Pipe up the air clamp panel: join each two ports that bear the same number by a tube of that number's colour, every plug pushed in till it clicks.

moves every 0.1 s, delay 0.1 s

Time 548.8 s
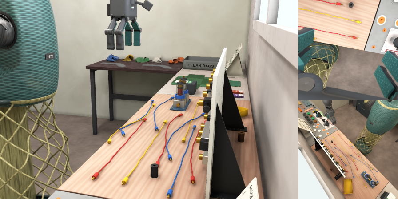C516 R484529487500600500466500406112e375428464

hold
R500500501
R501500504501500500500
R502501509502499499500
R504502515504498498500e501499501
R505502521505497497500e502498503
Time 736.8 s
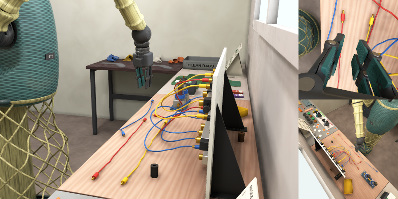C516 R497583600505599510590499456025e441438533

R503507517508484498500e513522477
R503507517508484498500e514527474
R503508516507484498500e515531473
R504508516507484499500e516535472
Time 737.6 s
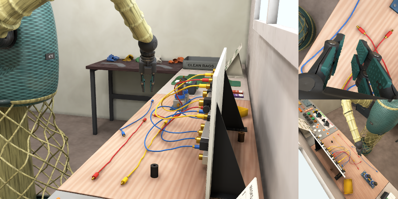C516 R500591616498594534600500506025e454464513

R506509514508484501500
R507510514508484501500
R507511513507484502500
R508511512507484503500
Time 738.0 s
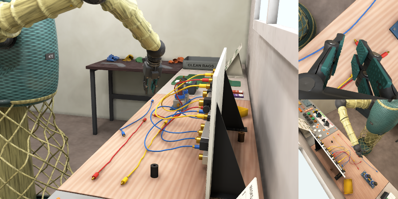C516 R503595622486589542595500531025e460485506

R509512511507484503500
R510513510507484503500
R511513509506484504500e509545511
R512514508506484504500
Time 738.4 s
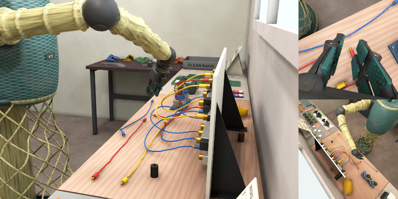C516 R506599627472584546586500551025e464506506

R513515506505484504500
R514514504505484505500
R514514502505484505500
R515516500504484505500
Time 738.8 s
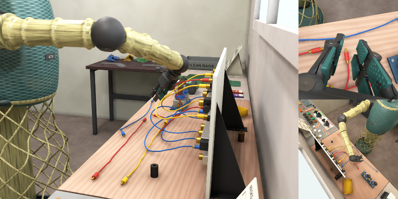C516 R512606630453577543568500573025e468523516

R515516499503487505500
R515516499502492503500
R511512499
R505505499500499500500
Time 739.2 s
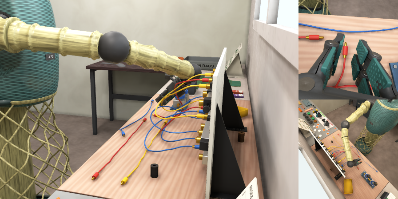C516 R519613629440571537553500585025e470535530

hold
hold
hold
R492506505
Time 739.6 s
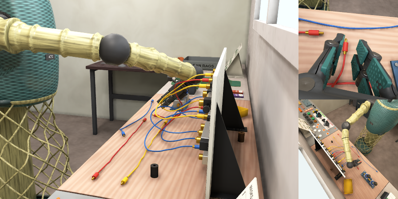C516 R521614629439570537552500586025e471536532

R484513509e497507494
R480518511499500499500e498510496
R481520511
R486520509
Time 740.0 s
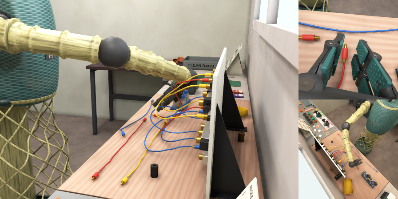C516 R514620633440571536552500586025e470539530

R492519505
R496516502
R499511500
R500505500
